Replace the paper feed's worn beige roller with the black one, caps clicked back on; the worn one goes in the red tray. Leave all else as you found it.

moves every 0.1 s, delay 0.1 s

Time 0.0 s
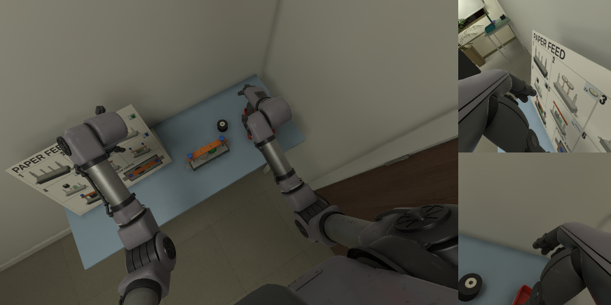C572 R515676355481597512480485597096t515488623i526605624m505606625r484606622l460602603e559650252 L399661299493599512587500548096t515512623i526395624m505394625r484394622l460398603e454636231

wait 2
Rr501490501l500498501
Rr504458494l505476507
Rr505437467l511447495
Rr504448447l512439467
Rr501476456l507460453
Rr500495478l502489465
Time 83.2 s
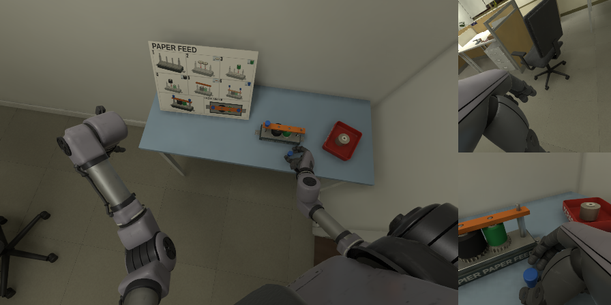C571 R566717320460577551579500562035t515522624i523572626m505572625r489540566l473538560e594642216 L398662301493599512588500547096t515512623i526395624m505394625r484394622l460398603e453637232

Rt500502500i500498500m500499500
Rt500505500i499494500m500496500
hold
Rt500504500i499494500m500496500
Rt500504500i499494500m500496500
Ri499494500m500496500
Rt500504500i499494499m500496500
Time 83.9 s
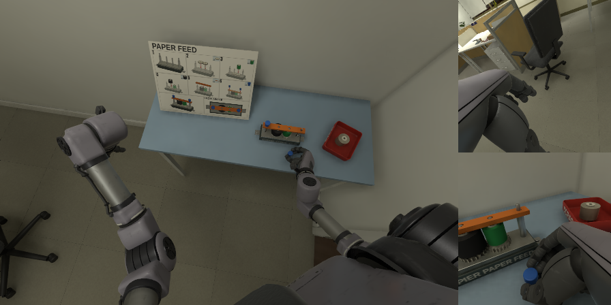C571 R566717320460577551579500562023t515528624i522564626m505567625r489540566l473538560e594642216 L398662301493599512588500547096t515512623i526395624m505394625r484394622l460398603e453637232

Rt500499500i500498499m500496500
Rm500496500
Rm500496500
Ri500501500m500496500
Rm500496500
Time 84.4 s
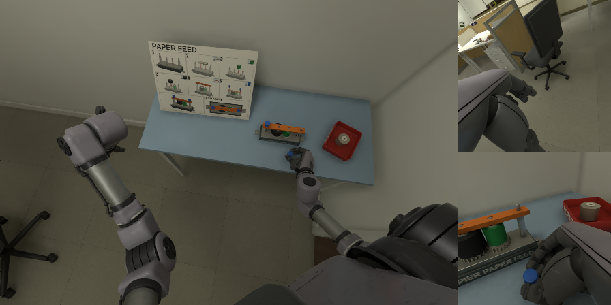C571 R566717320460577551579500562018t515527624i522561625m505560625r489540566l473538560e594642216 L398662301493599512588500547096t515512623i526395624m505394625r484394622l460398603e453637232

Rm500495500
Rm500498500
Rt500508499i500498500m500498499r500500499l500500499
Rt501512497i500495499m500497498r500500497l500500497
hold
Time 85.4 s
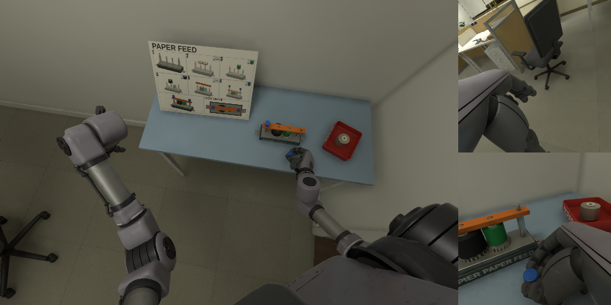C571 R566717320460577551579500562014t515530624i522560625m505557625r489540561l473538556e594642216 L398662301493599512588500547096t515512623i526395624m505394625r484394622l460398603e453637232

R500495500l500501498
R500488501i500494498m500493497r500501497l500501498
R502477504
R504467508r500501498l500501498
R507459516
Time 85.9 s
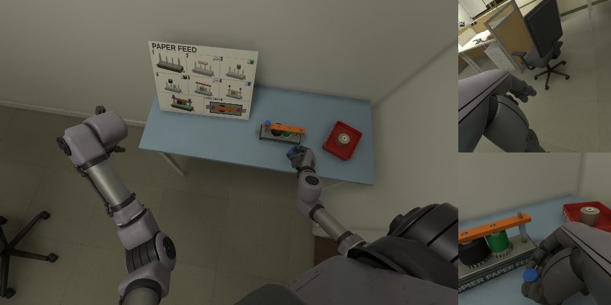C571 R566711321460577551579500562014t515530624i522560625m505557625r488542557l473539553e596641215 L398662301493599512588500547096t515512623i526395624m505394625r484394622l460398603e453637232

R510458524t501516495i499493498m500492496r500501499
R513462531t501518495i499492498m500491496l500501499
R515468534t502520494i499491497m500490495
R513480530t501518494m500491495
R510490524499500499500t501514496i499493498m500492496
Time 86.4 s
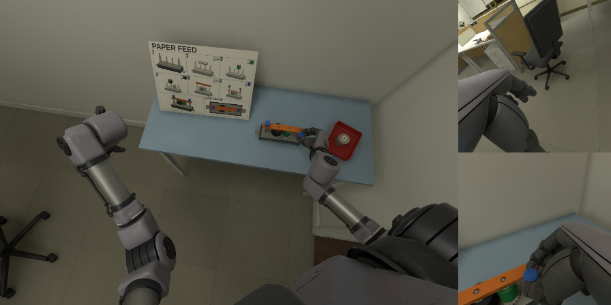C571 R572691334460577550579501562013t515530624i522560625m505557625r488543556l472540551e608637224 L398662301493599512588500547096t515512623i526395624m505394625r484394622l460398603e453637232

R505501513
R501507504
R500507499
hold
hold
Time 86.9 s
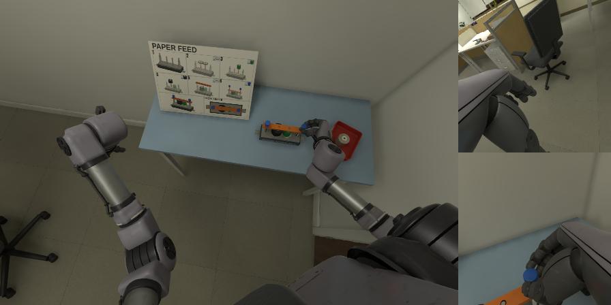C571 R575691340460577549579501562013t515530624i522560625m505557625r488543556l472540551e610636230 L398662301493599512588500547096t515512623i526395624m505394625r484394622l460398603e453637232

hold
R499501500
R499503501
R499504501
R500504500
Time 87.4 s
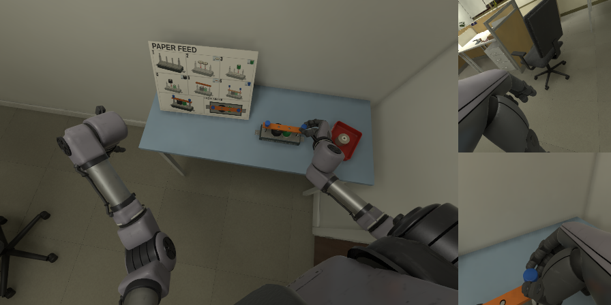C571 R575692340461577550579501562013t515530624i522560625m505557625r488543556l472540551e610637230 L398662301493599512588500547096t515512623i526395624m505394625r484394622l460398603e453637232

R500503500
R500503500
hold
hold
hold
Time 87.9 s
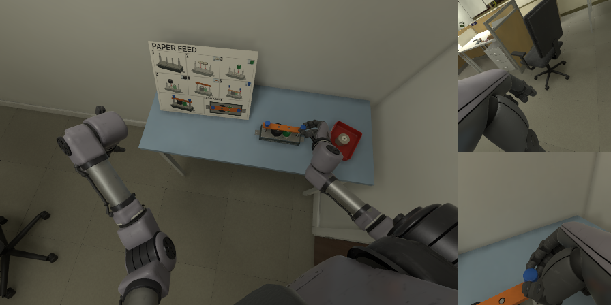C571 R575693340461577550579500562014t515530624i522560625m505557625r488543556l472540551e609637230 L398662301493599512588500547096t515512623i526395624m505394625r484394622l460398603e453637232

R500502500t503520494i499490497m500489495
R500505500t503521493i499490496
R500507500m500489494
R500507500i499489496
R500507500t502522492m500488494
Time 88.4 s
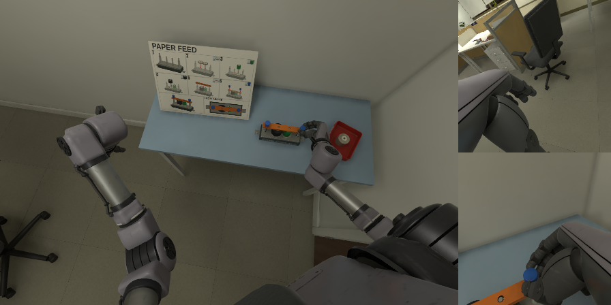C571 R575695340461577550579500562013t516530624i522560625m505557625r488543556l472540551e608638230 L398662301493599512588500547096t515512623i526395624m505394625r484394622l460398603e453637232

R500508500t502526491i499488496m500487494
R499505500t502529489i499486495m500486493
R499502500t502530488
R499499500
R500497500
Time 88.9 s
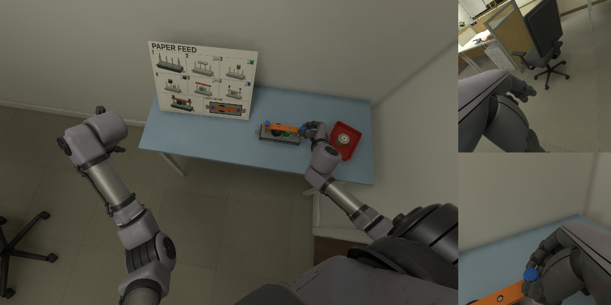C571 R575695340461577550579500562013t515531624i522560625m505557625r488543556l472540551e608638230 L398662301493599512588500547096t515512623i526395624m505394625r484394622l460398603e452637232

hold
R500498501t504527490i499487495
Rt504529488i499485494m500485492
hold
R500500501
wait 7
Rt505528489i499486495
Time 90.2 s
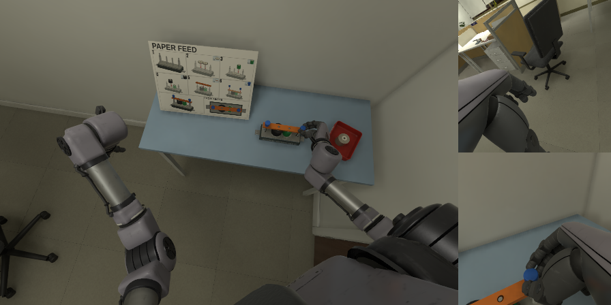C571 R575695340461577550579500562014t515530624i522561625m505557626r488543556l472540551e608638230 L398662301493599512588500547096t515512623i526395624m505394625r484394622l460398603e453637232

Rt502514496i499493498m500493497
Rt499500500i500501500m500500501
Rt500499500m500501500
hold
Rt500500499i500501500m500501500
Rt500499500i500502500m500502500
Rt500496500i501505500m500507500r500500501l500500501
Rt500492500i501508500m500514499r500499505l500499504
Rt500491500i501510500m500514499l501497505
Rt500495500m500509500r500499505l501498506
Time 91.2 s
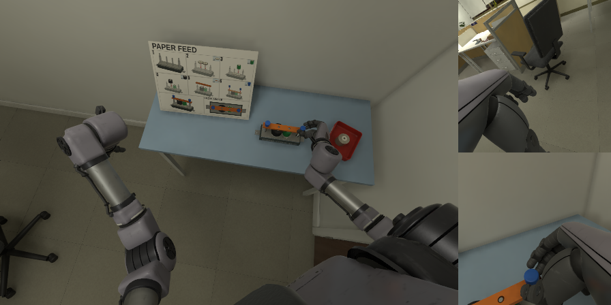C571 R575695341461577550579500562026t515525624i522566625m505565625r488542557l472540552e608638230 L398662301493599512588500547096t515512623i526395624m505394625r484394622l460398603e453637232

Rt500499500m500503500r500499505
Rr500499505l500500503
Rr500499504l500500502
hold
hold
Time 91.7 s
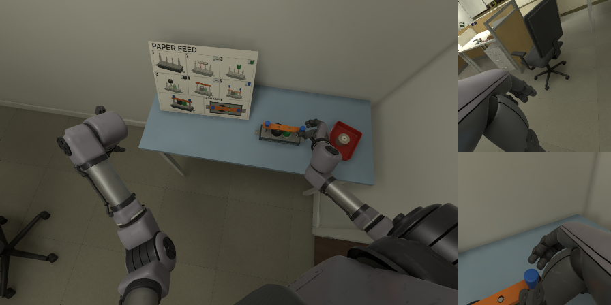C571 R575695341461577550579500562038t515520624i523573625m505574625r489540566l473538559e608638230 L398662301493599512588500547096t515512623i526395624m505394625r484394622l460398603e453637232

R500493500t500498500i500502500m500502500
R499485499501500501500t500494500i501506500m500506500
R497475497t500491500i501509500m500509500
R493469494501499502500t500489500i501511500m500511500
R486469489501496504500t500489500i501510500m500510500
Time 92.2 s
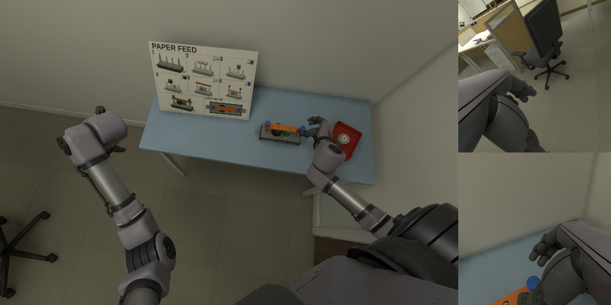C571 R574687340460576550579501562052t515514624i524580625m505581625r489540566l473538559e611636230 L398662301493599512588500547096t515512623i526395624m505394625r484394622l460398603e453637232

R482474485502495505500
R484482486502496505500
R489488490502497504500
R495494496i500501500
R498498499
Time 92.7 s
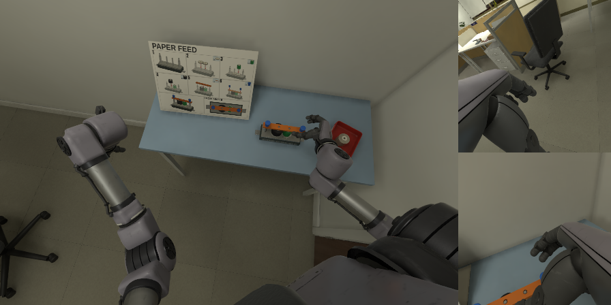C571 R566676334451571550574504567069t515505624i524589625m505589625r489540566l473538559e615632225 L398662301493599512588500547096t515512623i526395624m505394625r484394622l460398603e453637232

hold
hold
hold
hold
hold
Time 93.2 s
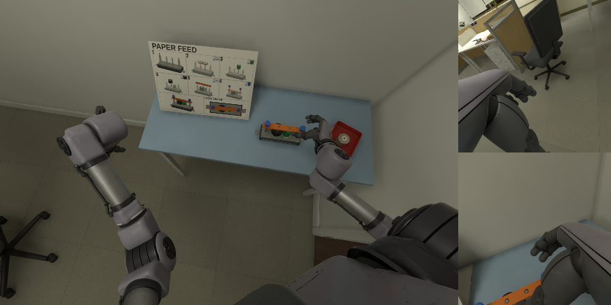C571 R566676334451571550574504567070t515504624i524589625m505589625r489540566l473538559e615632225 L398662301493599512588500547096t515512623i526395624m505394625r484394622l460398603e453637232

hold
hold
hold
hold
hold
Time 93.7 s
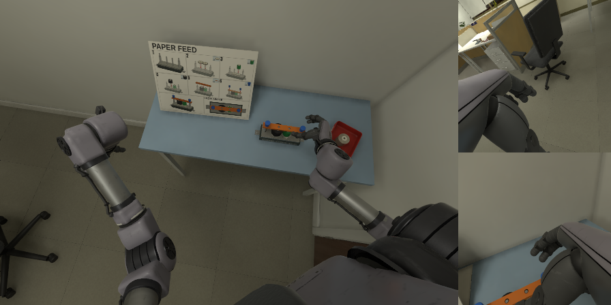C571 R566676334451571550574504567070t515504624i524589625m505589625r489540566l473538559e615632225 L398662301493599512588500547096t515512623i526395624m505394625r484394622l460398603e453637232

done
